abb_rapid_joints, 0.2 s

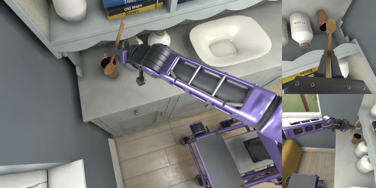R joints 7 47 -50 72 17 21 48, 601 -516 292, 38 -75 -54, 91 19 38, 10. Torso joints 96. Camera 592 -130 743, -6 -38 -92, -96 27 -5
MoveAbsJ [6.9,46.8,-50.2,71.6,16.9,20.9,47.9], vmax, fine, tool0;
g_MoveTo 10.5;
Set_torso [95.7];

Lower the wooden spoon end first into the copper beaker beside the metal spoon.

MoveAbsJ [4.4,52.9,-55.0,64.1,11.3,26.1,46.3], vmax, fine, tool0;
g_MoveTo 0.0;
